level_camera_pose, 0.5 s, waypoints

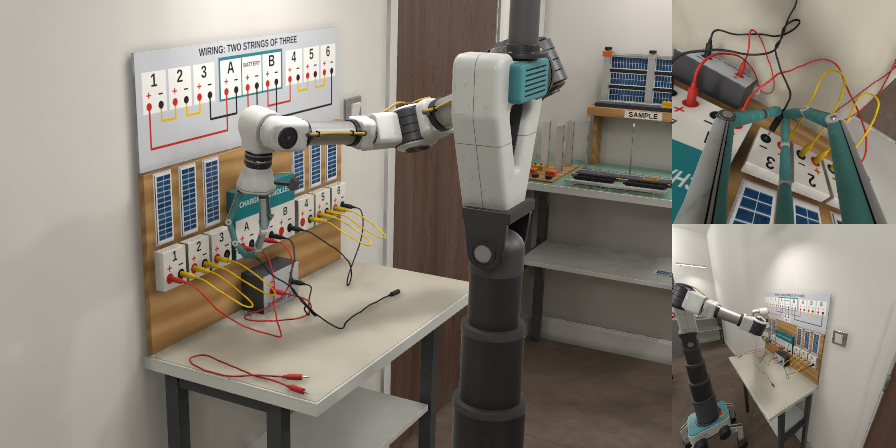R -185 652 2057, -9 99 6, -51 0 -86, 4, tips 0 -11 199, 3 3 198, -7 7 199. Base. Camera 1631, 0 27 96, 100 0 0
R454663764491599506449500414004t500500500i500500500m500500500 B500500500

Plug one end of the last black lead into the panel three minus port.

R451665765489599506450500413000t500506498i497496499m505495498
